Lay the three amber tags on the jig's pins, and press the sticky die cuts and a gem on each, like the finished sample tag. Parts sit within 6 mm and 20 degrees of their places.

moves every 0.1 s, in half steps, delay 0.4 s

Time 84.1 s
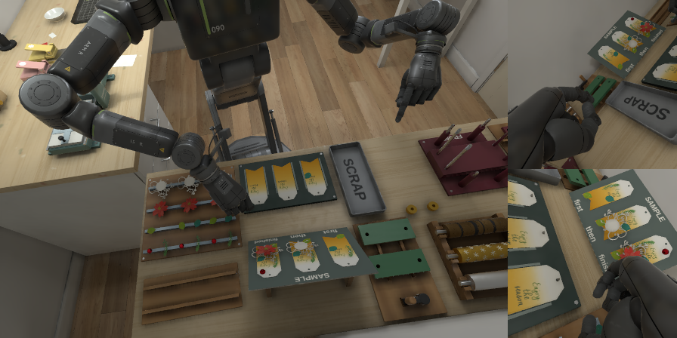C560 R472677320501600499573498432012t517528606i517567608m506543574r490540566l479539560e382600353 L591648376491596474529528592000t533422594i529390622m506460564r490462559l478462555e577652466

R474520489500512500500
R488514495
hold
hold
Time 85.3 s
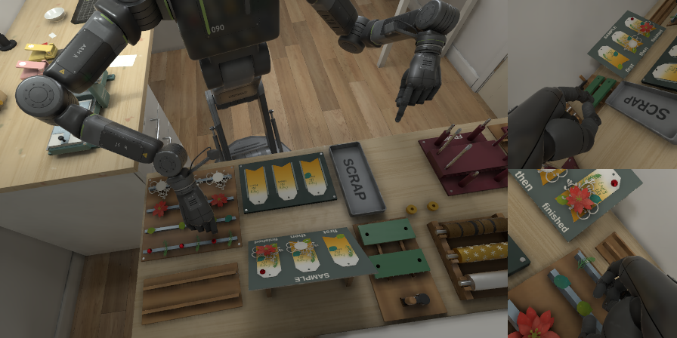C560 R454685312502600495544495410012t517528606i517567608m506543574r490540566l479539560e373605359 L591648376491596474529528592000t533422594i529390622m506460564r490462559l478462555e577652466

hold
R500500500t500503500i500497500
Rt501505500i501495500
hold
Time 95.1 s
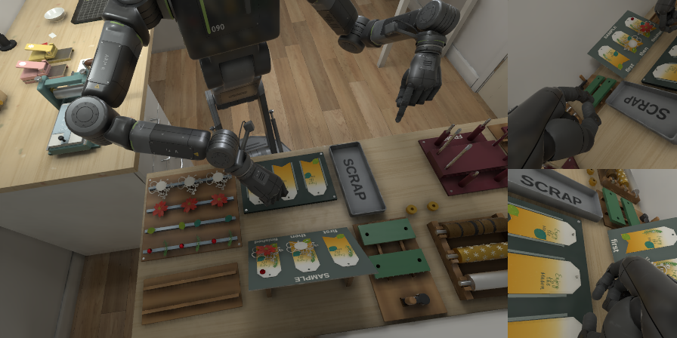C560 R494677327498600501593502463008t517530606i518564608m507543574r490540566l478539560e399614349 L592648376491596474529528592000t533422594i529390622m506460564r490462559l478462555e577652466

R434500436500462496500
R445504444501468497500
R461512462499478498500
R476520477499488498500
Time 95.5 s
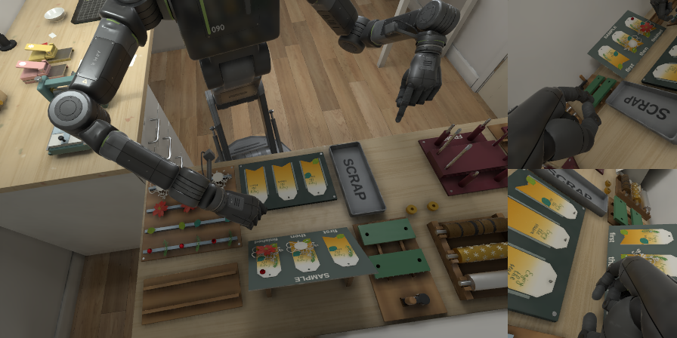C560 R480677311501600500600499494008t517530606i518564608m507543574r490540566l478539560e392609350 L592648376491596474529528592000t533422594i529390622m506460564r490462559l478462555e577652466

R488518491
R494508497
hold
hold
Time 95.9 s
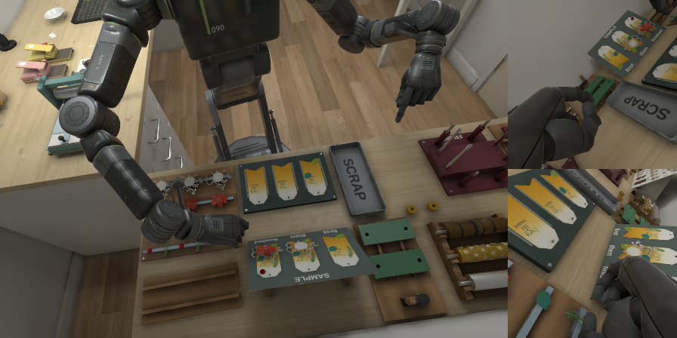C560 R470679300504600500599496514008t517530606i518564608m507543574r490540566l478539560e396614350 L591648376491596474529528592000t533422594i529390622m506460564r490462559l478462555e577652466

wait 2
R499514514500504500500
R499528523499508503500
R499528519
R498518508500504500500
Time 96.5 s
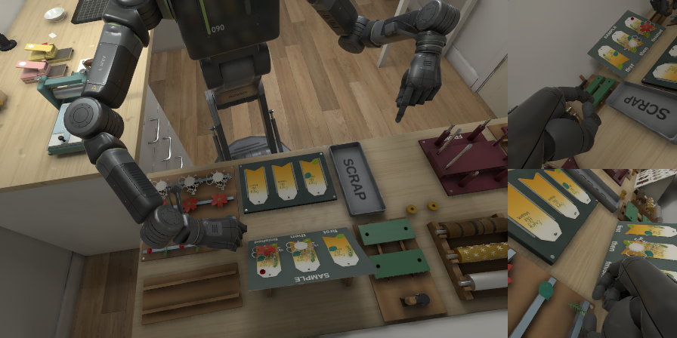C560 R469681299504600501599496514008t517530606i518564608m507543574r490540566l478539560e397615350 L591648376491596474529528592000t533422594i529390622m506460564r490462559l478462555e577652466

R498510501e502500499
R498506501
R500502500
hold
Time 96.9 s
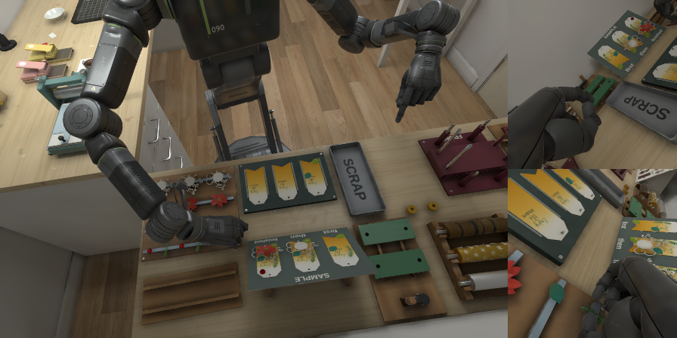C560 R469685302503600500599497511008t517530606i518564608m507543574r490540566l478539560e395617352 L591648376491596474529528592000t533422594i529390622m506460564r490462559l478462555e577652466

hold
Rt500502500i500497500
Rt500505500i501495500
Ri501495500
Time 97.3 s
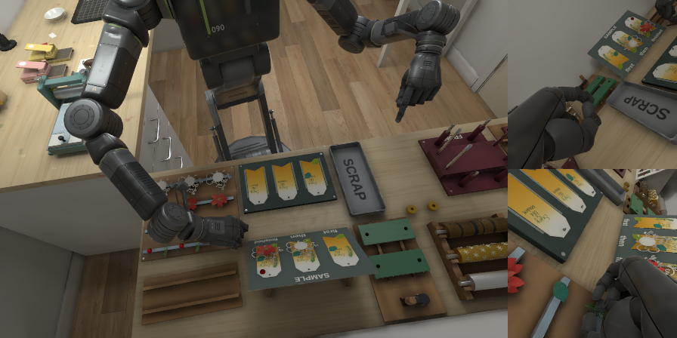C560 R469687302503600500599497510008t517530606i518564608m507543574r490540566l478539560e395617352 L592648376491596474529528592000t533422594i529390622m506460564r490462559l478462555e577652466

Ri500496500
Rt500499499i500499499m500500499r500500499l501500499
Rt500499499m500500497r500500497l501500497
Rt500501499i500498499
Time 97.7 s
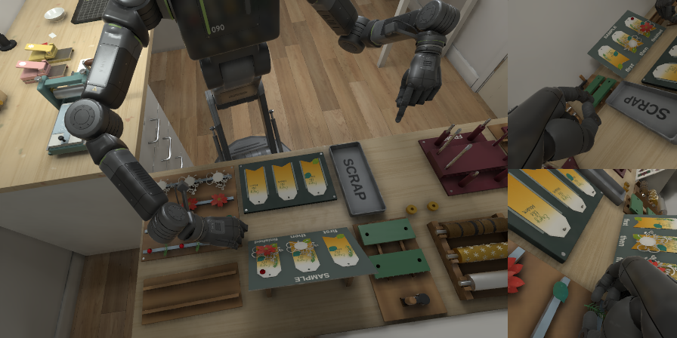C560 R469687302503600500599497510004t517533607i518560608m507543574r490540566l478539560e396617352 L591648376491596474529528592000t533422594i529390622m506460564r490462559l478462555e577652466

Rm500500497r500500497l500500497
Rm500500497r500500497l500501498
Rt500502499i500498499r500501498
Rm500500498
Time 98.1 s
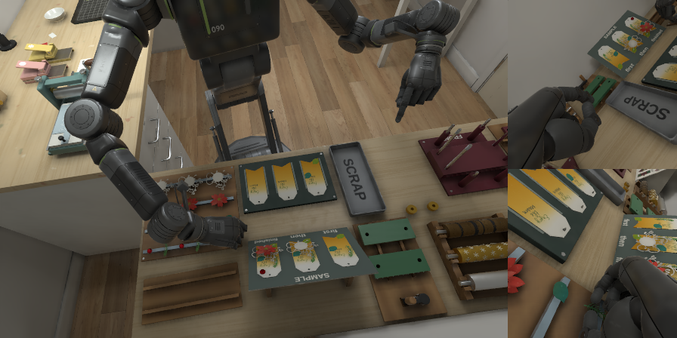C560 R469687302503600500599497510003t517533606i518559607m507543572r490540564l479539558e395617352 L591648376491596474529528592000t533422594i529390622m506460564r490462559l478462555e577652466

Rr500501499l500500499
R498498501i500498500
R498496501
R498496501
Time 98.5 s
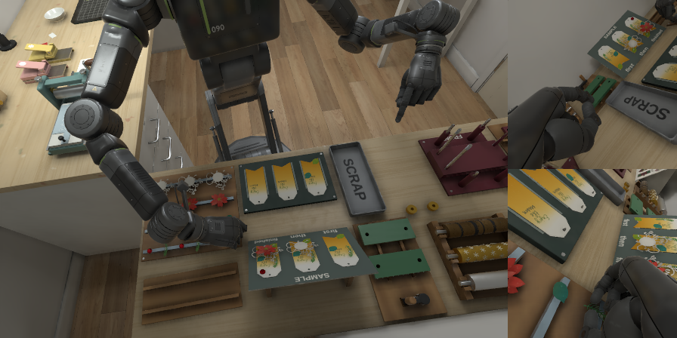C560 R469687302503600500599497510001t517534606i518558607m507543569r490541561l479540556e395617352 L591648376491596474529528592000t533422594i529390622m506460564r490462559l478462555e577652466

R500492500
R505478504
R513462511
R538456528t501502500i501498499
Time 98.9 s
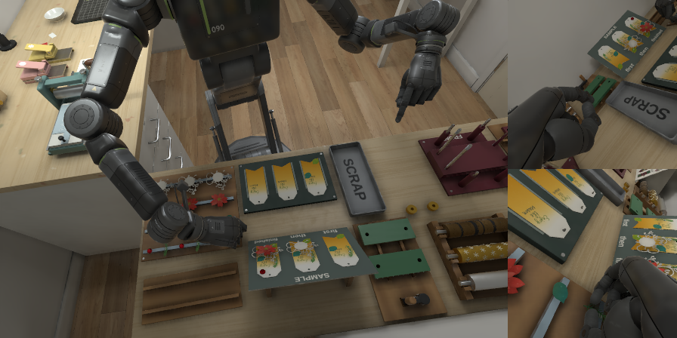C560 R469687302503600500599497510000t517535605i518557607m507543568r490541561l478540555e395617352 L592648376491596474529528592000t533422594i529390622m506460564r490462559l478462555e577652466

R564460543
R584470555500498500500i500498499e525482487
R592484562e537486485
R593492563501500502500
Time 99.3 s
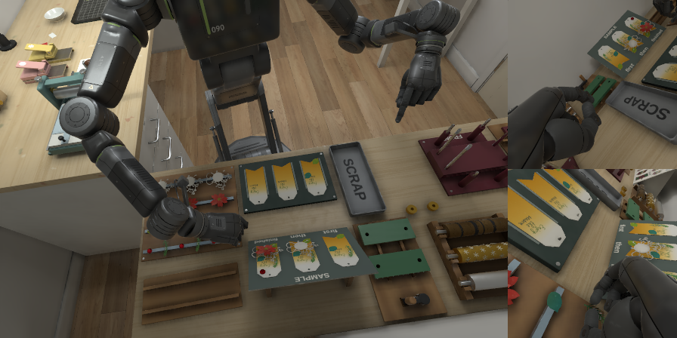C560 R471682303503600500599497510000t517535605i519556607m507543568r490541561l478540555e394615351 L591648376491596474529528592000t533422594i529390622m506460564r490462559l478462555e577652466

R596498564
R595498562498500501500
R593498563e567494489
R593496563500500500500e572492491
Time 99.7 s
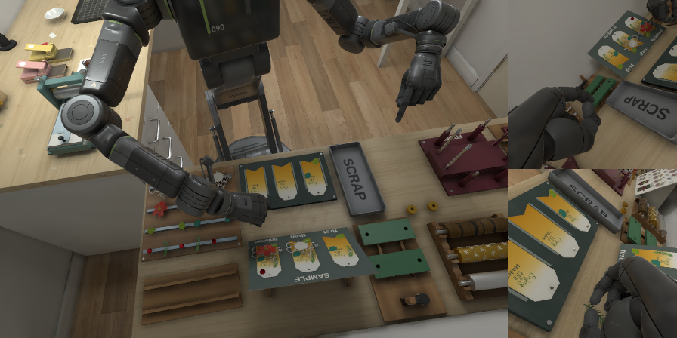C560 R489677315502600500599498511000t518535606i519556607m507543568r490541561l478540555e399612349 L592648376491596474529528592000t533422594i529390622m506460564r490462559l478462555e577652466

R593498563e577494495
R591500564500498500500
R589500559
R579508553500500500500
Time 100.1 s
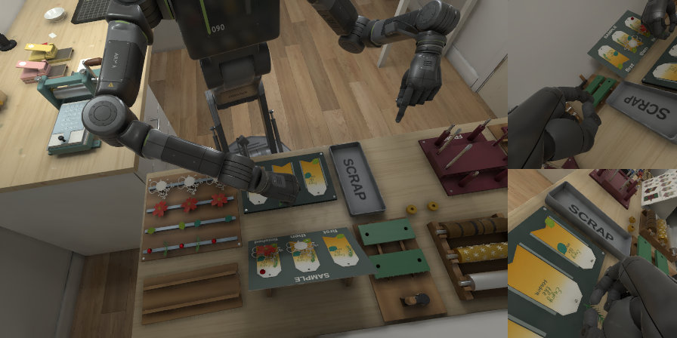C560 R509677328501600500599499510000t518535606i519556607m507543568r490541561l478540555e411611346 L592648376491596474529528592000t533422594i529390622m506460564r490462559l478462555e577652466

R562516544
R541524530
R520528516
R506518506
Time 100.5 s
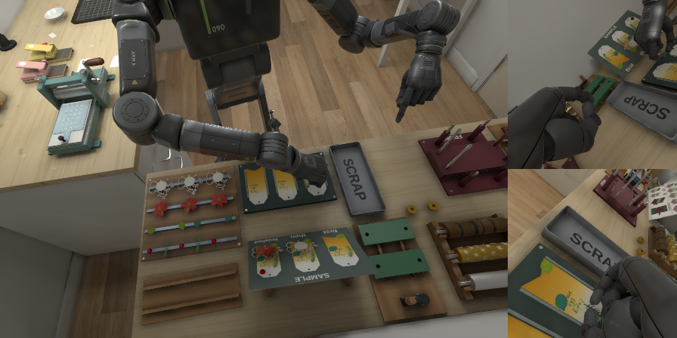C560 R529678341501600500599499511000t518535606i519556607m507543568r490541561l478540555e428611346 L592648376491596474529528592000t533422594i529390622m506460564r490462559l478462555e577652466

hold
hold
hold
R498506501498500501500
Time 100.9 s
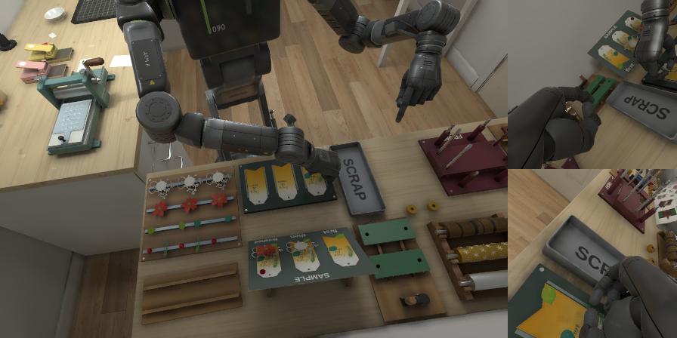C560 R537683346500600500599500511000t518535606i519556607m507543568r490541561l478540555e438614349 L592648376491596474529528592000t533422594i529390622m506460564r490462559l478462555e577652466

R496514500
R496516500e508502502
R497512499500498500500
R499508498
R498506501
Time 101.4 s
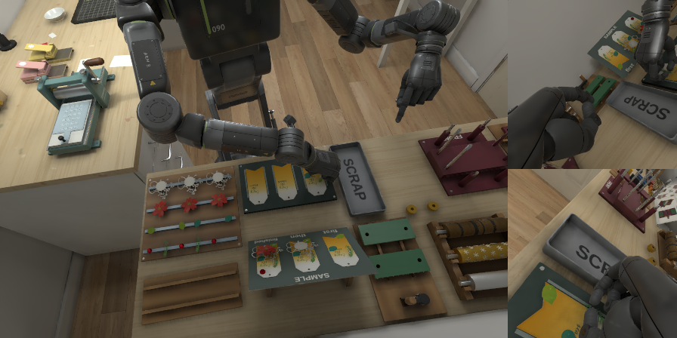C560 R537684346500600500599500511000t518535606i519556607m507543568r490541561l478540555e438615350 L592648376491596474529528592000t533422594i529390622m506460564r490462559l478462555e577652466

R498502501t500499500i500501500m500500501r500500501l501500501
Rt499495500i499507500m500500502r500500502l500500502
Rt499492501i498511501m500499504r500501503
Rt500492501r500500503l500500502
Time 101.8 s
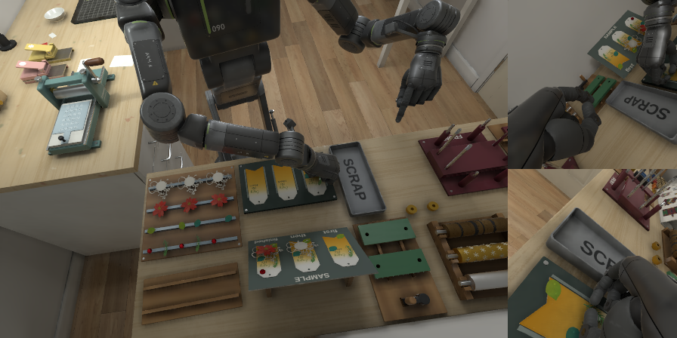C560 R537687346500600500599500512000t518535606i519556607m507543568r490541561l478540555e439616350 L592648376491596474529528592000t533422594i529390622m506460564r490462559l478462555e577652466

Ri499505500m499501504l500500502
Rt500498500
Rr500499501l500500501
hold
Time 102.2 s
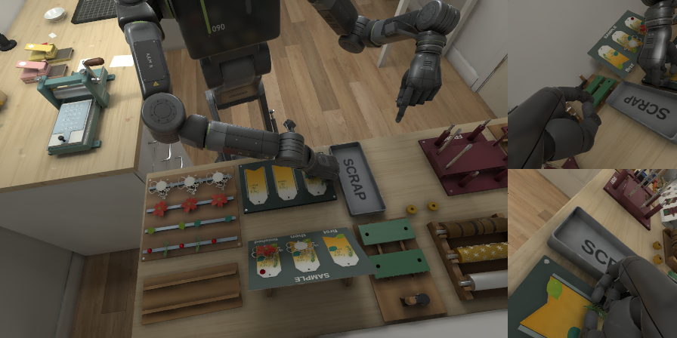C560 R537688346500600500599500512006t517531606i518562607m507543571r490541563l478540556e439616350 L592648376491596474529528592000t533422594i529390622m506460564r490462559l478462555e577652466

Rr500499501
Rl501499501
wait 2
R495494498501500502500
R490492494500500504500
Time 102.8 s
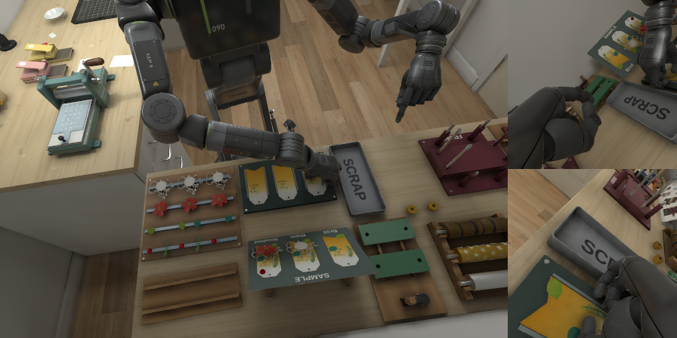C560 R537688346500600500599500512014t517526606i517568608m506544574r490540566l479539559e439616350 L592648376491596474529528592000t533422594i529390622m506460564r490462559l478462555e577652466

R485492485499500507500
R480494479499500510500
R478494480499500510500
R481496485499500507500
R489500492500500504500
R496504497
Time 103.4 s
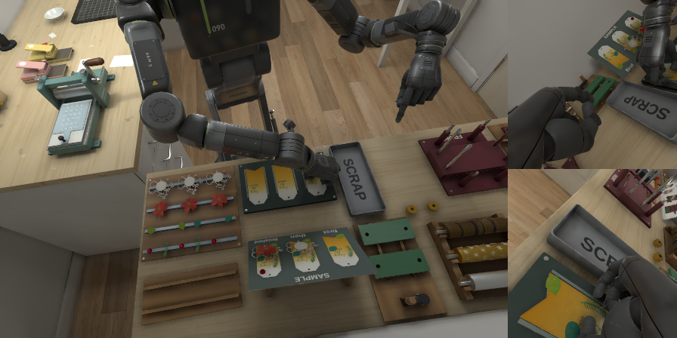C560 R535687345497600500599503512014t517526606i517568608m506544574r490540566l479539559e439615350 L592648376491596474529528592000t533422594i529390622m506460564r490462559l478462555e577652466

R499506503
R499506503
R496508502
R496510502i500501501
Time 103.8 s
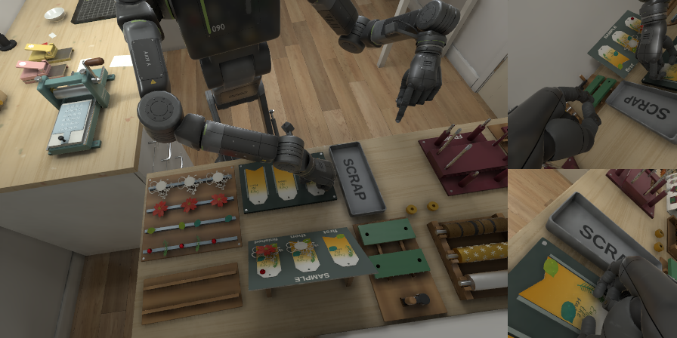C560 R531687341491600499599509512014t517526606i517568608m506544574r490540566l479539559e439614349 L592648376491596474529528592000t533422594i529390622m506460564r490462559l478462555e577652466

R496510502
hold
Ri499502503
Ri499503503
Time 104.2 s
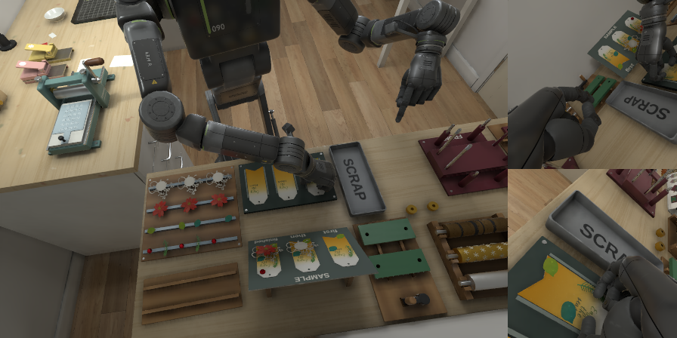C560 R532687341491600499599509512014t517526606i517567606m506544574r490540566l479539559e439615350 L592648376491596474529528592000t533422594i529390622m506460564r490462559l478462555e577652466

Ri499503504
R494504501i499504504
R492498502499502503500t500497500i499507504
R486480503498510501500t499491501i498514503
R474460503500520500500t498490501i498517501
R446450504500536500500i499509498
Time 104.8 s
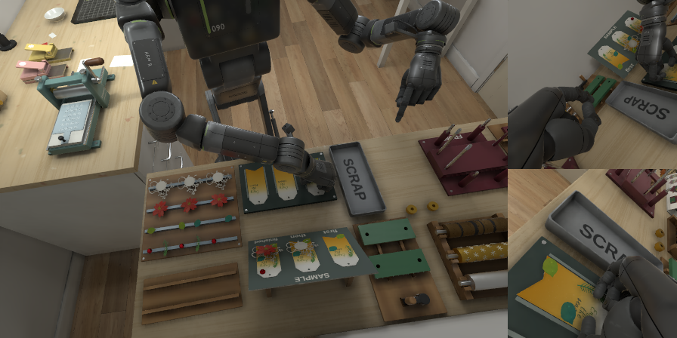C560 R532687341492600499599508512013t517526606i518566607m506544574r490540566l479539559e439615350 L591648377491596474529528592000t533422594i529390622m506460564r490462559l478462555e577652466

R418456508499552498500i500500498
R404470511500564496500i500496499
R402484512502568495500e406498498
R408492511501570497500
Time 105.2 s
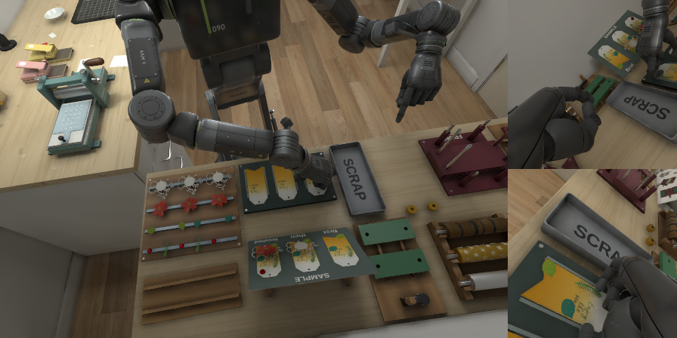C560 R528682341492600500600508501030t516517607i516581610m506544574r490540566l479539559e435611348 L592648376491596474529528592000t533422594i529390622m506460564r490462559l478462555e577652466

R413496511499570498500
R416498509498572496500
R416500509496570497500
R413500508497570499500e459526517
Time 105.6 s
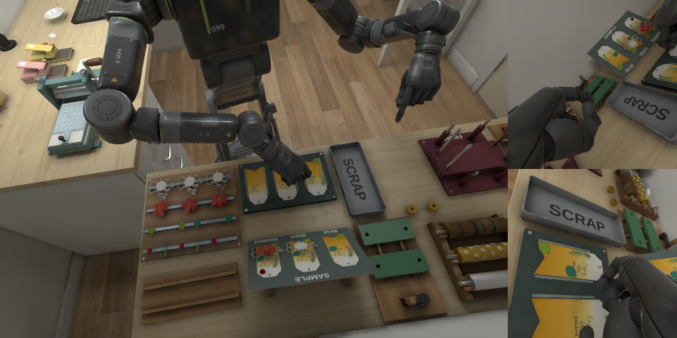C560 R509677343495600502590505457030t515516607i516579608m506544574r490540566l479539559e415606345 L591648376491596474529528592000t533422594i529390622m506460564r490462559l478462555e577652466

R412500509497570499500e466522516
R412500509497570499500e470522516
R410502510498570501500e474524519
R407502509498568501500e472522520
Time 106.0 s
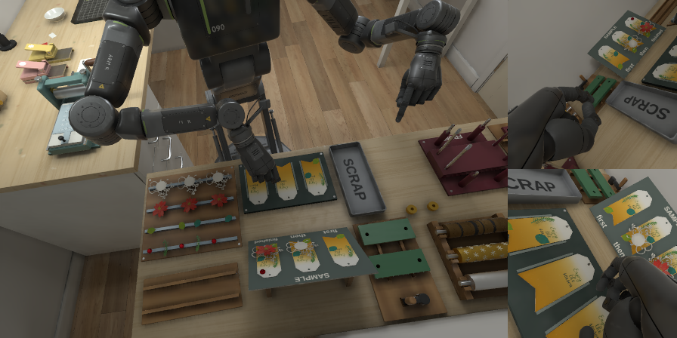C560 R491676345499600502558502419030t515516607i516578608m506544574r490540566l479539559e401613348 L592648376491596474529528592000t533422594i529390622m506460564r490462559l478462555e577652466

R405502510496566502500
R412504509497558504500
R422506508499546503500
R445514507501532502500
